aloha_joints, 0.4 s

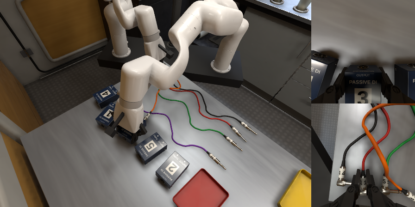R joints 61 -17 -11 157 1 19 -12, 309 -19 29, 17 30 -94, 87 -50 0, 12. L joints 35 52 -5 60 1 51 12, 707 -64 34, 29 -11 -95, -35 -94 0, 65. Camera 991 103 632, -59 -12 -80, -21 98 1
[0.615, 0.903, -0.093, 1.042, 0.014, 0.888, 0.205, 0.73, 1.065, -0.290, -0.194, 2.748, 0.022, 0.333, -0.201, 0.13]

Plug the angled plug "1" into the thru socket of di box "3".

[0.615, 0.902, -0.093, 1.045, 0.014, 0.886, 0.205, 0.56, 1.063, -0.357, -0.165, 2.728, 0.008, 0.420, -0.181, 0.00]
